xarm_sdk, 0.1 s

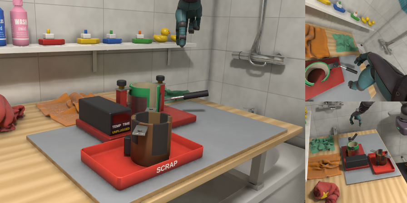R 559 196 273, 0 0 -100, 77 -64 0, 60, tips 14 9 124, 24 84 125, 7 84 126, -10 40 66, -21 39 59. Camera -112 792 324, 78 -57 -26, -59 -81 4
arm.set_servo_cartesian([559.1, 195.8, 273.3, -179.9, 0.2, 49.9])
arm.set_gripper_position(535)
arm.move_thumb(14.5, 8.8, 124.1)
arm.move_index(23.6, 84.2, 125.2)
arm.move_middle(6.7, 84.3, 125.6)
arm.move_ring(-10.2, 40.2, 65.9)
arm.move_little(-21.4, 39.0, 59.3)

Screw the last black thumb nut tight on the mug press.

finish()
